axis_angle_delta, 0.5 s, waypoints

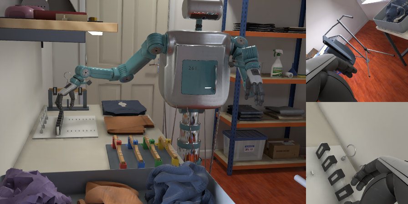R 63 -725 112, 1 0 -100, 46 -89 1, 33, tips 15 23 124, 23 71 125, 6 71 125. L 545 118 266, 0 0 -100, -100 0 0, 96, tips 15 12 123, 21 -106 124, 4 -106 125. Base. Camera 1902 -547 548, -96 16 -21, 15 99 4

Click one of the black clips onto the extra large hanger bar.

right position: -17.3 -4.0 -2.3; rotation: 0.01 0.01 -1.00 24.8; thumb: 0.0 0.1 0.0; index: 0.0 -0.1 0.0; middle: 0.0 -0.1 0.0
left position: 0.0 0.0 0.0
base: 0.0 0.0 0.0
